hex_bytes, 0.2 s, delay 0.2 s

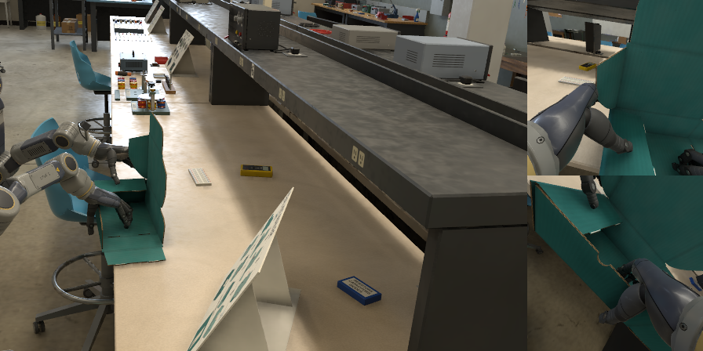R -396 733 1559, 7 100 4, 82 -8 57, 87, tips 15 -3 125, 20 101 126, 3 98 122, -12 90 122, -28 91 109. L -365 642 1752, 59 66 -46, -73 20 -66, 96, tips 16 9 123, 21 -99 126, 4 -106 125, -12 -107 122, -27 -102 103. Base. Camera 1623, 2 33 94, 100 -7 0

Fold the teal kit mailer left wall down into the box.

8008008008008008004088008008008008008008008008008008008008008008007EC80680080D7D67D421483B78182080181080E80083E8007FC84380680984C832800800800
